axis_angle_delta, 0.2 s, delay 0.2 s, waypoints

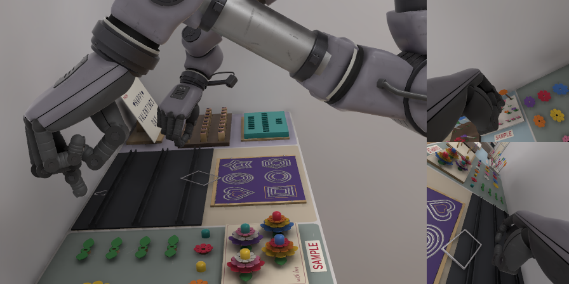R 257 -461 82, 15 -4 -99, 57 82 5, 0, tips 15 37 108, 22 56 109, 5 44 74, -11 40 65, -27 38 59. L 394 281 283, 0 0 -100, -100 0 0, 0, tips 21 -44 80, 20 -47 125, 5 -44 74, -11 -40 66, -27 -37 59. Base. Camera 315 870 500, -9 -95 -30, -99 12 -7

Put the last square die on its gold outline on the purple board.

right position: -5.2 -0.8 -5.2; rotation: -0.21 -0.48 -0.85 20.4; gripper: 0.0; thumb: 0.0 0.0 0.0; index: 0.0 0.0 0.0; middle: 0.0 0.0 0.0; ring: 0.0 0.0 0.0; little: 0.0 0.0 0.0
left position: -0.1 0.0 0.0; rotation: 0.88 0.23 0.42 0.1; thumb: 0.0 0.0 0.0; index: 0.0 0.0 0.1; middle: 0.0 0.0 0.0; ring: 0.0 0.0 0.0; little: 0.0 0.0 0.0
base: 0.0 0.0 -0.1
